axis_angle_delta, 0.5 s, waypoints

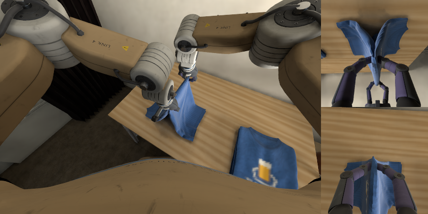R 544 -155 221, 40 -25 -88, -53 -85 0, 3, tips 0 -12 144, 0 7 144. L 359 -46 221, 36 -22 -91, 52 85 0, 3, tips 0 11 144, 0 -8 144. Base. Head 0 57. Camera 88 -1 646, 54 0 -84, 0 -100 0

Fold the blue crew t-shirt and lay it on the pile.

right position: -0.1 -0.1 2.3; rotation: -0.06 -0.07 1.00 0.5; gripper: 0.0; thumb: 0.0 2.0 -1.0; index: 0.0 -2.8 -1.6
left position: 0.0 -0.1 2.3; rotation: 0.37 0.29 -0.88 0.5; gripper: 0.0; thumb: 0.0 -2.0 -1.0; index: 0.0 2.8 -1.7
base: 0.0 0.0 0.0
